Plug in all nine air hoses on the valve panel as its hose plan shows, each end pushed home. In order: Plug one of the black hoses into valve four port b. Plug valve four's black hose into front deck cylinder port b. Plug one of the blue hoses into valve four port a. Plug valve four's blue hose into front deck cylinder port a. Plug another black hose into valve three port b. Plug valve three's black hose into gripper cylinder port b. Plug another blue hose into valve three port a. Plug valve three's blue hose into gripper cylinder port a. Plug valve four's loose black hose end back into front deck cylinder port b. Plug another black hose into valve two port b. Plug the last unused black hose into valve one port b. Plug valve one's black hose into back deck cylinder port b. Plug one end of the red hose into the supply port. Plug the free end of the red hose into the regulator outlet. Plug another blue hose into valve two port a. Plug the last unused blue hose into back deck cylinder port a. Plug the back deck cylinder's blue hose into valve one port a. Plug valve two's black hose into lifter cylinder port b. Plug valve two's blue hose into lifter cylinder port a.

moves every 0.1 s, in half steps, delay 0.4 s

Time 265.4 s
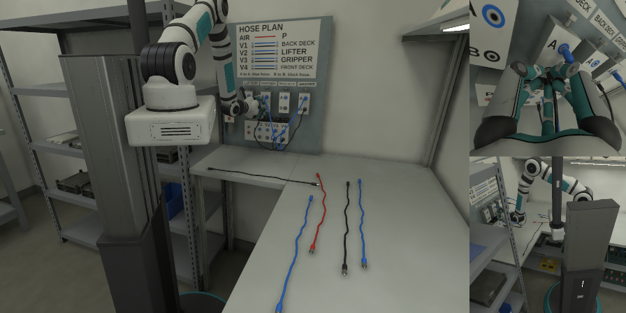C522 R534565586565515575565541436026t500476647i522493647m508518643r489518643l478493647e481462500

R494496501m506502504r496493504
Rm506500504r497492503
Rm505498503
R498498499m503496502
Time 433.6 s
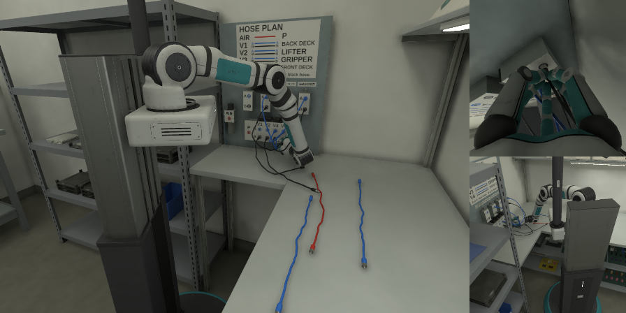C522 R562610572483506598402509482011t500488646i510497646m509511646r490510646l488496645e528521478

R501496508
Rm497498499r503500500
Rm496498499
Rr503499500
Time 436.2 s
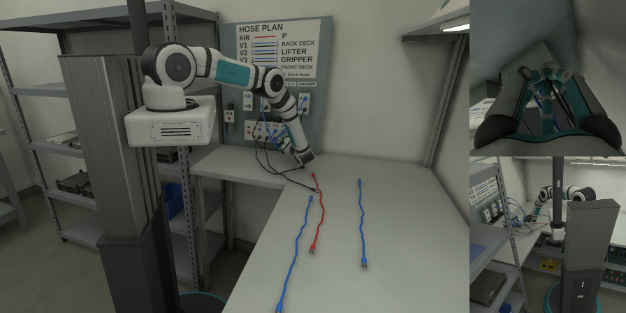C522 R563610576482506598402509482014t500486647i512496647m510511647r489512648l488496647e527523479

Rt500501500m486493492
Rr517493491
Rm486494492r518493490
Rt500499500i502500500m486495492r517494490l499500500
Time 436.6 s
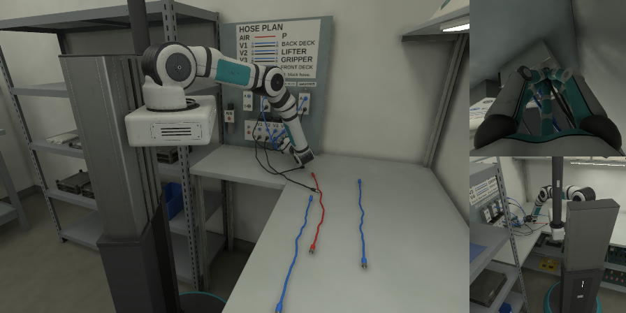C522 R563610575482506598402509482012t500486647i512496647m510510647r489510648l488496647e527522479

Rt500495500i505499500m489499492r515498490l495499500
Rt500492500i508498500m491503493r513502491l492498500
R502496497t500490500i511497500m494507494r510506492l489497500
Rt500489500i512496500m497511495r506509493l489496500
Rt500490499i511496500m500512496r501511495l490496500
R498496496m503511498r499511497
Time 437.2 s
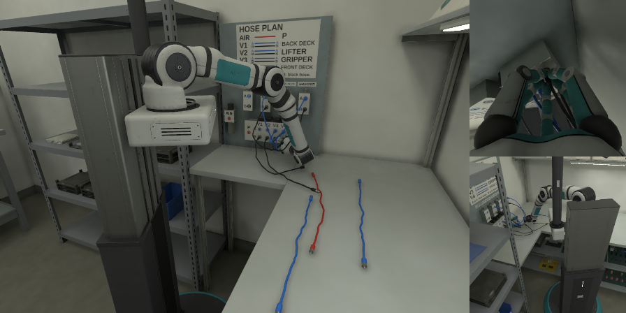C522 R563610576483506598402509482015t500482647i515495647m510511645r491512645l484495646e527522479

Rt500497500i504499500m504509501r498510500
Rm508502505r494507503
R498496499m508498506r492505505l499500500
R501496498r491503505
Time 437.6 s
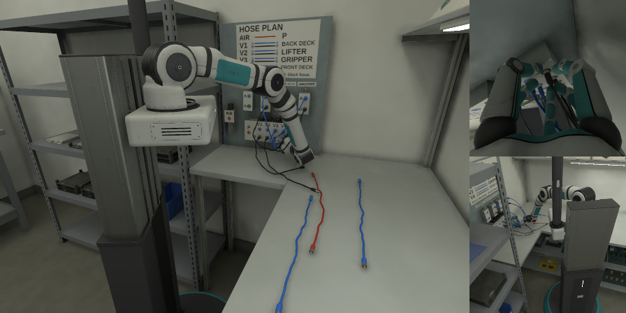C522 R564610575483506598402509482036t500470646i528491646m509524640r493522639l473491646e527522479

R502496497r492501505
R504496495r494500504
R504496495r495498503
R504496495r497497501
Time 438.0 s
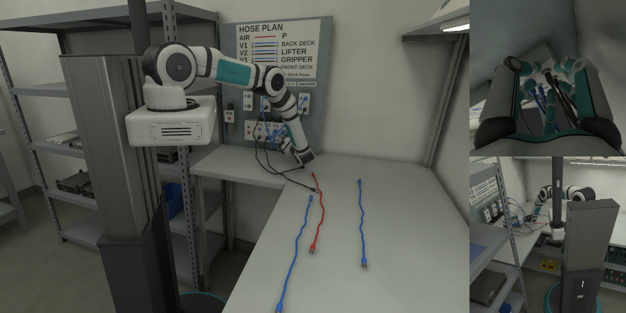C522 R564609575483506598402509482046t500470647i529491646m518526646r487529643l471490646e527522479

R503498492r498496500
R502498491r500496500
R499496494
R498496496r501498500
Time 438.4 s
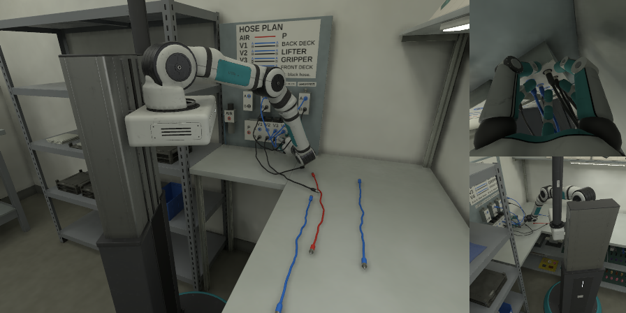C522 R565609575483506598402509482048t500469647i529491646m518525647r480528647l471490646e527523478

Rr501499500
Rr501499499
Rr501499499
Rr501500499
